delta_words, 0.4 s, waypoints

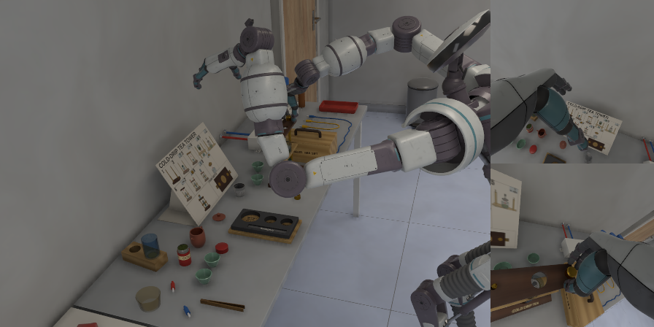R 121 914 2133, 2 100 0, -53 1 85, 38, tips 21 29 153, 34 90 155, 9 86 155. L -143 586 1749, -13 77 62, 98 0 20, 119, tips 21 14 152, 30 -130 154, 6 -130 154. Base. Camera 1189, -4 47 88, 100 8 0

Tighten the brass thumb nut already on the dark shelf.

R near 2 tipnear 1 ccw 40 tipleft 1 close 14t500506500i499494499m499497499 L left 1 near 1 tipaway 0t500500500i500500500m500500500 B500500500
